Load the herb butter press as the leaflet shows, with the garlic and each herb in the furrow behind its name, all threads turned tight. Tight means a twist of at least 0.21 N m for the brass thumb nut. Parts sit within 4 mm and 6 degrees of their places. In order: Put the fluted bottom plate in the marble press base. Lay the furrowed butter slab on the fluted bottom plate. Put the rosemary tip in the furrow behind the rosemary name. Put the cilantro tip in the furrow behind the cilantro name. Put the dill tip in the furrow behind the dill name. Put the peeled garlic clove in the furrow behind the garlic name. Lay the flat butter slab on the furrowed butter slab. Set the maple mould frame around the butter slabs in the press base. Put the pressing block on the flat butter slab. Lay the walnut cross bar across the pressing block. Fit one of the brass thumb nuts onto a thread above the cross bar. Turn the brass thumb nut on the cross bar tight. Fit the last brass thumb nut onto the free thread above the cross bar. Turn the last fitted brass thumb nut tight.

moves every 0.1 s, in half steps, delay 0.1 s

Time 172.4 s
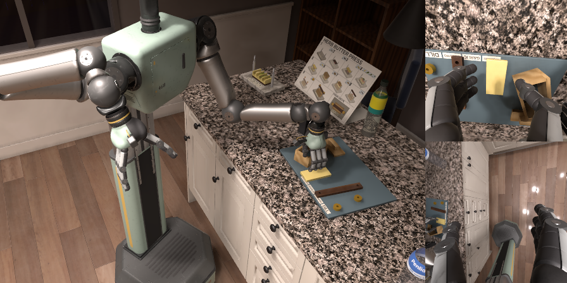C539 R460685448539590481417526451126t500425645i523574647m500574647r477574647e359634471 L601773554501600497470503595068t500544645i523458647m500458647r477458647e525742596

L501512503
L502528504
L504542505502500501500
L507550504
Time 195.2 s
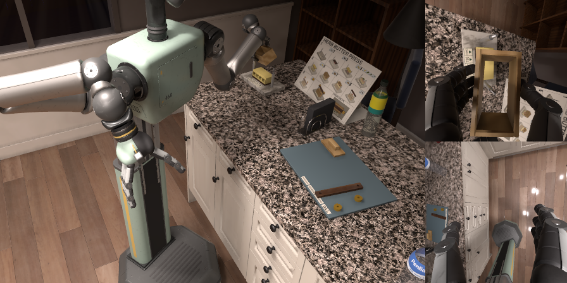C539 R465684435539590480416526451126t500425645i523574647m500574647r477574647e366635456 L566745736532586540577452541069t500546645i523459647m500459647r477459647e516737651

hold
hold
hold
hold
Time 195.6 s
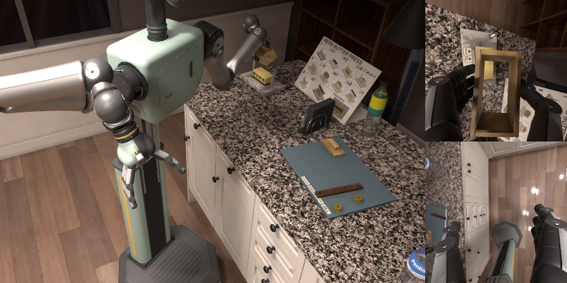C539 R467685433539590481416526452126t500425645i523574647m500574647r477574647e366634456 L567744735532586541578452541069t500546645i523459647m500459647r477459647e515737651

hold
L500502507500498504500
L505506508500498512500
L509510513499496521500
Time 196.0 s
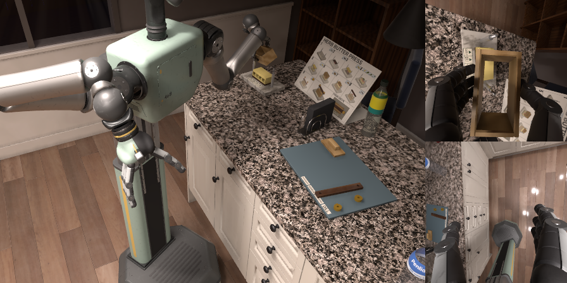C539 R466685434539590480416526452126t500425645i523574647m500574647r477574647e366634456 L567745736529587541578454542069t500546645i523459647m500459647r477459647e514736654

L511514516499494528500
L510522521499494532500
L509532523499494532500
L509538523499492532500
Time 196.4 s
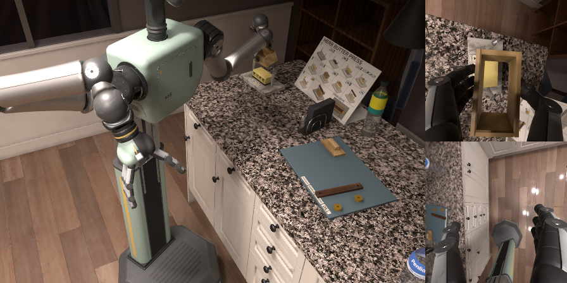C539 R467685433539590480416526452126t500425645i523574647m500574647r477574647e366634456 L569749739511591541584470545069t500546645i523459647m500459647r477459647e513730662

L510542521499492532500
L510544518500494531500
L509544515500494526500
L504538512500496519500
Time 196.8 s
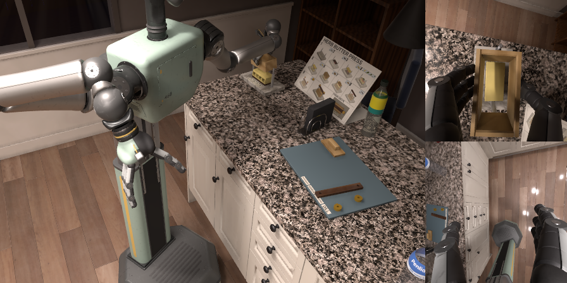C539 R467685434539590480416526452126t500425645i523574647m500574647r477574647e366634456 L571759744486591540586492550069t500546645i523459647m500459647r477459647e520722667

L501528506500498512500
L499516502
hold
hold
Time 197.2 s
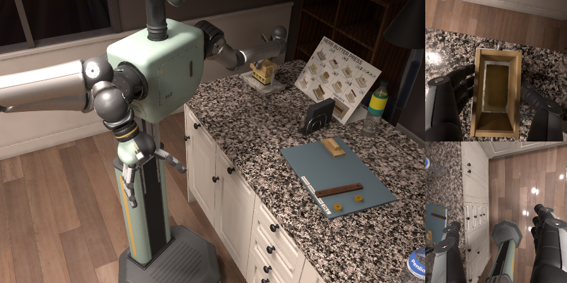C539 R467685434539590480416526452126t500425645i523574647m500574647r477574647e366634456 L571766746475589539585501552069t500546645i523459647m500459647r477459647e527720666

hold
hold
hold
L497496498
hold
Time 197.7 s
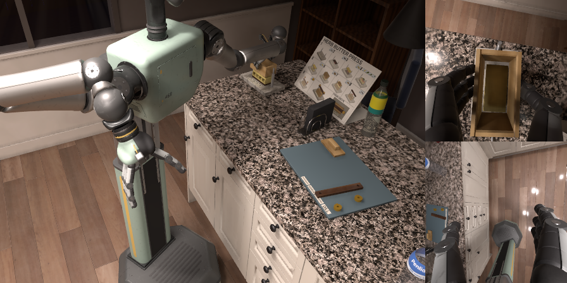C539 R467685433539590480416526452126t500425645i523574647m500574647r477574647e366634456 L571766746476589539585501552069t500546645i523459647m500459647r477459647e527720666

hold
hold
L499500497502500501500
L502504494503500499500
L503506492
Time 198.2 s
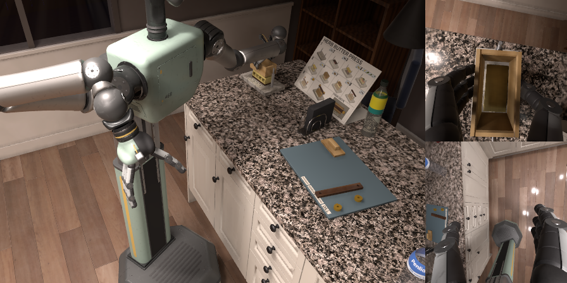C539 R467685433539590480416526452126t500425645i523574647m500574647r477574647e366634456 L571766746475589539585501552069t500546645i523459647m500459647r477459647e526721666

L502506494
L499506497
L498508499
L498508499501502498500
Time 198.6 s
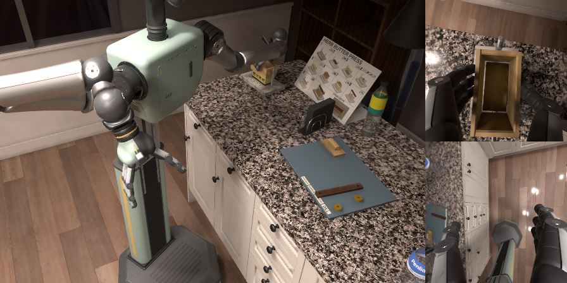C539 R467685433539590480416526452126t500425645i523574647m500574647r477574647e366634456 L572768745476588540585500552069t500546645i523459647m500459647r477459647e527722665

L498508499
L496510500
L497510501
L497508501
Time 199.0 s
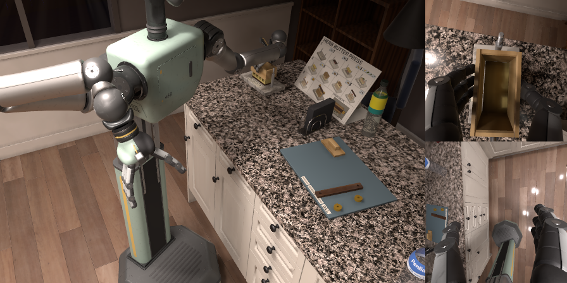C539 R467685433539590480416526452126t500425645i523574647m500574647r477574647e366634456 L572770745477588541586499551069t500546645i523459647m500459647r477459647e527723663

L498508499
L498508499
L498508499
L497508498
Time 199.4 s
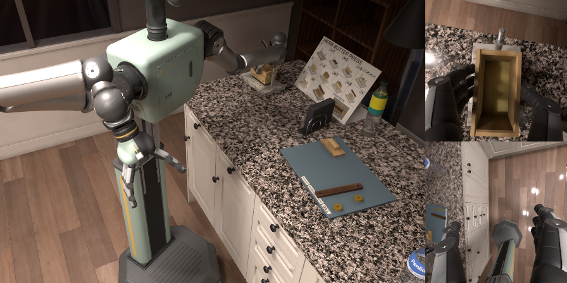C539 R467685433539590480416526452126t500425645i523574647m500574647r477574647e366634456 L572773745477588541586499551069t500546645i523459647m500459647r477459647e528724662

L497508498500498500500
L498508499
L498508499
L498508499
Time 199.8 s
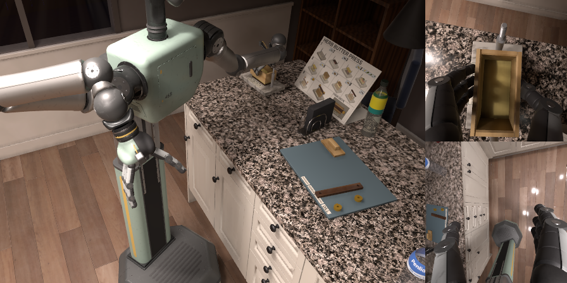C539 R467685433539590480416526452126t500425645i523574647m500574647r477574647e366634456 L572775745476588541585499552069t500546645i523459647m500459647r477459647e529724661

L498508499
L498508499
L498510499
L498508499
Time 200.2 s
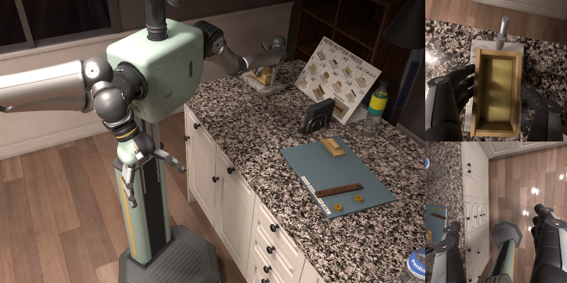C539 R467685433539590480416526452126t500425645i523574647m500574647r477574647e366634456 L572777745476588541585499552069t500546645i523459647m500459647r477459647e529725660

L498508499
L497508501
L498508499
L498506499
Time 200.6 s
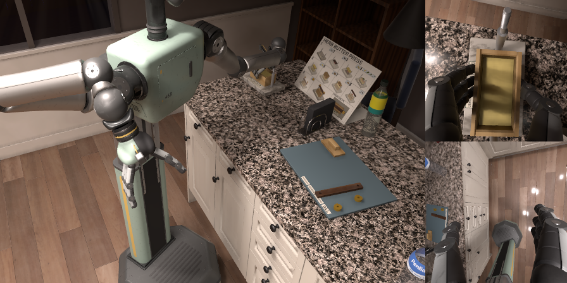C539 R467685433539590480416526452126t500425645i523574647m500574647r477574647e366634456 L572780745476588541585499552069t500546645i523459647m500459647r477459647e530725659

hold
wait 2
Lt500485499i500505500m500508499r500505500
Lt500492502i500500501m500502501r500498502
Lt500506504i500478502m500492502r500479502
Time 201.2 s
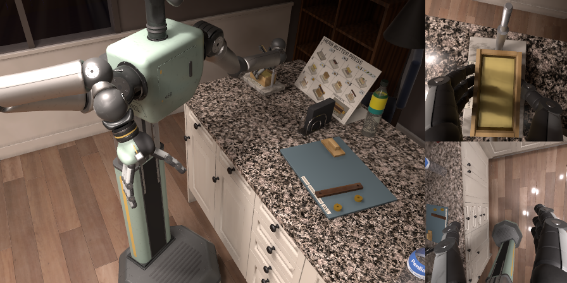C539 R467685433539590480416526452126t500425645i523574647m500574647r477574647e366634456 L572780745476588541585499552069t500546645i523459647m500459647r477459647e531725659

Lt500521503i500455493m500477502r500460496
Lt500529499i500448484m500474500r500448483
Li500462482r500462483
Lt500512497i500481488m500487497r500480488
